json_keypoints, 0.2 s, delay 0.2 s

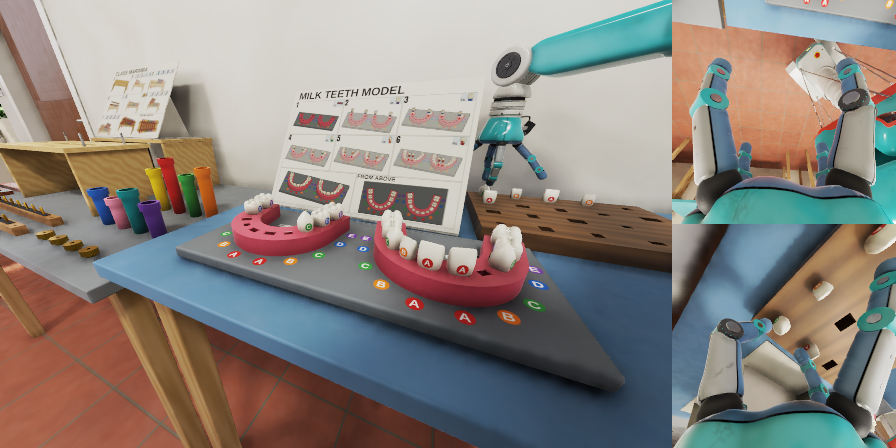R 447 -602 871, 0 1 -100, -62 78 1, 39, tips 0 -26 123, 96 0 108, 0 26 123, -96 0 109. L 391 90 1091, 0 0 -100, 0 -100 0, 126, tips 0 73 123, 73 0 123, 0 -73 123, -73 0 123. Base. Head -29 23. Camera 159 -45 976, 81 -44 -39, -48 -88 0
{"right": {"points": [447.1, -603.1, 991.5, 465.4, -625.5, 871.3, 428.3, -579.1, 871.7], "thumb": [0.0, -26.4, 122.9], "index": [96.0, 0.0, 108.3], "middle": [0.0, 26.5, 123.4], "ring": [-95.7, 0.0, 108.9]}, "left": {"points": [391.4, 90.3, 1210.7, 391.3, 17.3, 1090.7, 391.3, 163.4, 1090.7], "thumb": [0.0, 72.7, 123.1], "index": [72.8, 0.0, 123.1], "middle": [0.0, -72.8, 123.1], "ring": [-72.8, 0.0, 123.1]}, "base": [0.0, 0.0, 0.000], "head": [-0.498, 0.401]}

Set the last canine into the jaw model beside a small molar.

{"right": {"points": [449.0, -601.3, 990.1, 467.9, -624.5, 870.1, 431.1, -577.5, 870.0], "thumb": [0.0, -26.6, 123.3], "index": [95.3, 0.0, 108.6], "middle": [0.0, 27.1, 123.8], "ring": [-96.0, 0.0, 108.6]}, "left": {"points": [391.2, 90.5, 1210.7, 391.2, 17.5, 1090.7, 391.2, 163.6, 1090.8]}, "base": [0.2, -0.1, 0.000]}
